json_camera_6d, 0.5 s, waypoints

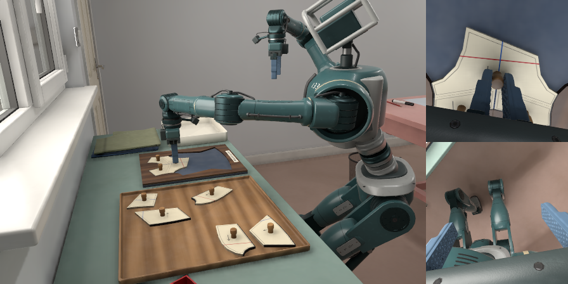R 250 -271 1454, 4 95 31, 29 -31 91, 110. L -137 60 1340, 6 95 30, 11 30 -95, 14. Base. Camera 495, -5 -95 -31
{"right": {"position": [0.250, -0.271, 1.454], "rotation": [-0.957, -0.048, 0.287, 0.288, -0.307, 0.907], "gripper": 0.110}, "left": {"position": [-0.137, 0.060, 1.340], "rotation": [0.992, -0.087, 0.088, 0.110, 0.296, -0.949], "gripper": 0.014}, "base": [0.000, 0.000, 0.000]}

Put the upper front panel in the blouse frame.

{"right": {"position": [0.250, -0.271, 1.454], "rotation": [-0.957, -0.048, 0.287, 0.288, -0.308, 0.907], "gripper": 0.110}, "left": {"position": [-0.137, 0.061, 1.340], "rotation": [0.993, -0.088, 0.077, 0.099, 0.289, -0.952], "gripper": 0.026}, "base": [0.000, 0.000, 0.000]}
